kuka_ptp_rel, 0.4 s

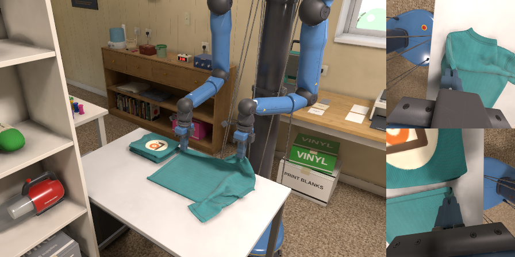R joints -3 -13 98 0 -83 -90, 351 -203 49, 3 0 -100, -100 -5 -3, 4. L joints -26 -14 111 -1 -95 119, 329 100 119, 4 0 -100, 100 5 4, 3. Torso joints 836. Base. Camera 1320 591 823, -70 -54 -47, -61 79 2

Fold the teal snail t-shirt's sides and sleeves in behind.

R: PTP_REL {A1 0.25, A2 4.24, A3 -4.00, A4 0.05, A5 -4.27, A6 -0.57}
R: GRIP(0.1)
L: PTP_REL {A1 4.65, A2 7.91, A3 -8.42, A4 1.98, A5 -3.30, A6 -3.98}
L: GRIP(0.0)
